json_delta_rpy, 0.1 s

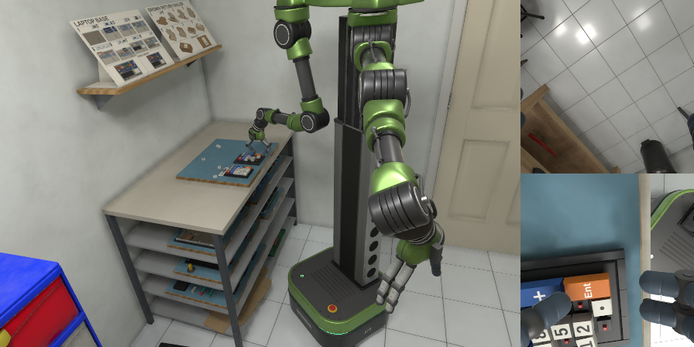R 161 -482 53, -5 6 -100, -64 76 8, 48, tips 0 -34 130, 12 31 131, -12 30 131. L 469 760 335, 0 0 -100, -100 0 0, 126, tips 0 75 145, 12 -74 147, -12 -74 147. Base. Camera 931 1069 906, -38 -78 -49, -87 48 -10

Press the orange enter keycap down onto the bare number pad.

{"right": {"position": {"x": -0.2, "y": 0.5, "z": -1.8}, "grip": 0.36}}
